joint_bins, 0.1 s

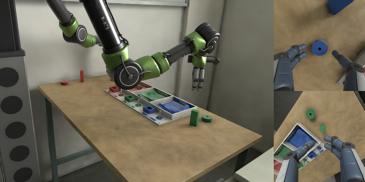R joints 14 17 100 36 -96 126, 580 -281 187, 0 0 -100, -64 -77 0, 24, tips 0 -21 146, 12 20 147, -12 20 147. L joints 29 33 51 38 -95 75, 600 435 46, 0 0 -100, 25 -97 0, 68, tips 0 43 146, 12 -42 146, -12 -42 147. Torso joints 696. Base. Camera -203 -893 513, 56 75 -35, 81 -59 4

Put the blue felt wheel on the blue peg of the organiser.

128 128 128 128 128 128 48 128 128 128 128 128 128 128 128 128 128 130 122 128 132 125 138 128 128 128 128 128 128 128 128 128 128 128 128 128
